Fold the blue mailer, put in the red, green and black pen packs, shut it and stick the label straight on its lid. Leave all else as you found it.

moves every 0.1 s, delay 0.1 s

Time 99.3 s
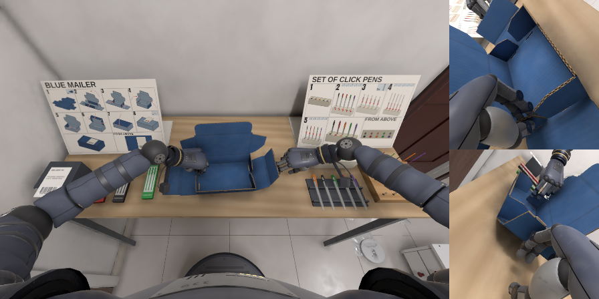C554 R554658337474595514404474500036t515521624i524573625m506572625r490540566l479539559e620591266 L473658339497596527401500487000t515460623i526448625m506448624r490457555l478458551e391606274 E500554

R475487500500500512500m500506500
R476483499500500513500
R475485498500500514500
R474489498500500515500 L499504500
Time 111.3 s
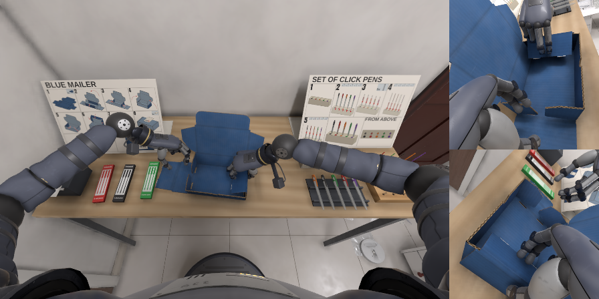C554 R513655331498600509400498507039t516517625i524572625m506570624r490541562l478539556e605590289 L455643337514595474410501457042t515481624i524425625m506425625r490459566l478461559e383595276 E500554

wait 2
L500501501
hold
L500500499
L500499498
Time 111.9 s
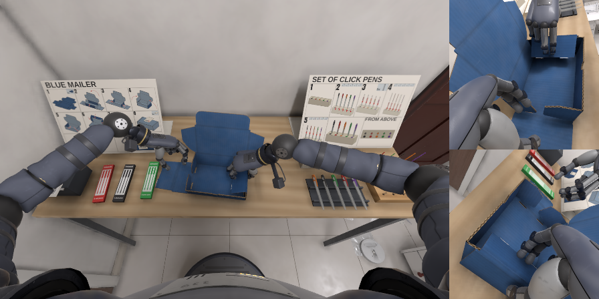C554 R513655331498600509400498507039t516517625i524572625m506570624r490541562l478539556e605590289 L454643336516594470411500454042t515481624i524425625m506425625r490459566l478461559e382595276 E500554

hold
hold
L500501501
Lt500503501i500496500m500499500
Lt500516502i500480499m500489500r500500507l500500502
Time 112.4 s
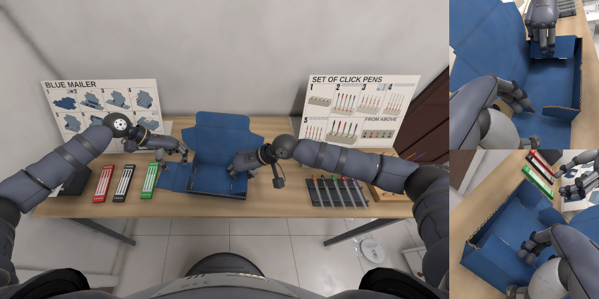C554 R513655331498600509400498507039t516517625i524572625m506570624r490541562l478539556e605590289 L454643336516594470411500454042t515481624i524425625m506425625r490459566l478461559e382594275 E500554

Lt498532498i499461492m500470496r498489532l501501516
Lt499544488i497454484m499455488r495453548l497477542
Lt499538483m498458485r495417533l492434537
Lt499524484i498481488r498427511l489415507
